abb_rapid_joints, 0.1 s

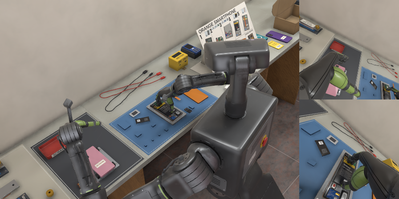R joints 42 53 -54 121 29 -83 66, 468 -228 30, 2 1 -100, 99 -16 2, 65, tips 15 8 125, 23 86 126, 6 89 125, -10 42 56, -22 42 51. L joints 47 41 -17 103 69 -86 78, 541 192 229, 3 -83 -56, -88 -29 38, 96, tips 15 12 123, 21 -106 124, 4 -106 125, -13 -107 122, -28 -104 102. Torso joints 435. Base. Camera -269 730 1148, 49 -57 -66, -80 -60 -8
T_ROB_R: MoveAbsJ [41.5,52.6,-53.6,121.2,29.4,-83.1,65.9], vmax, fine, tool0;
T_ROB_R: g_MoveTo 64.6;
T_ROB_R: Set_thumb [14.9,8.1,124.8];
T_ROB_R: Set_index [23.2,86.3,125.7];
T_ROB_R: Set_middle [6.2,89.0,125.3];
T_ROB_R: Set_ring [-10.3,42.2,56.1];
T_ROB_R: Set_little [-22.0,41.9,51.1];
T_ROB_L: MoveAbsJ [46.9,41.0,-16.7,103.2,68.5,-85.7,78.4], vmax, fine, tool0;
T_ROB_L: g_MoveTo 96.0;
T_ROB_L: Set_thumb [15.0,12.0,123.1];
T_ROB_L: Set_index [21.1,-105.7,124.2];
T_ROB_L: Set_middle [4.0,-106.2,125.3];
T_ROB_L: Set_ring [-12.6,-106.9,121.5];
T_ROB_L: Set_little [-28.2,-104.4,102.2];
Set_torso [434.8];
Set_base [0.0,0.0,0.0];

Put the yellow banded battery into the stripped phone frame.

T_ROB_R: MoveAbsJ [41.4,52.6,-53.6,121.1,29.4,-83.0,65.9], vmax, fine, tool0;
T_ROB_R: g_MoveTo 68.1;
T_ROB_R: Set_thumb [14.9,3.1,124.8];
T_ROB_R: Set_index [23.2,92.3,125.7];
T_ROB_R: Set_middle [6.2,92.0,125.3];
T_ROB_R: Set_ring [-10.3,40.2,64.1];
T_ROB_R: Set_little [-21.0,40.9,55.1];
Set_base [-0.1,-0.1,0.0];
